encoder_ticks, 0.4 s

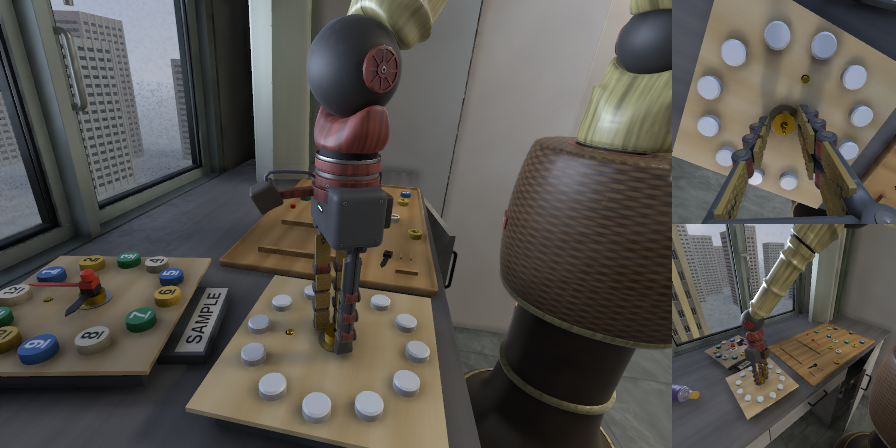R joints -54 38 31 74 0 37 -166, 410 530 67, 0 0 -100, 65 -76 0, 35. Torso joints 263. Base. Camera 300 835 334, 34 -86 -39, -92 -38 5
1430,2482,2398,2886,2050,2472,156,35,263,0,0,2048

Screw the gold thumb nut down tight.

1430,2482,2397,2886,2050,2473,157,0,263,0,0,2048
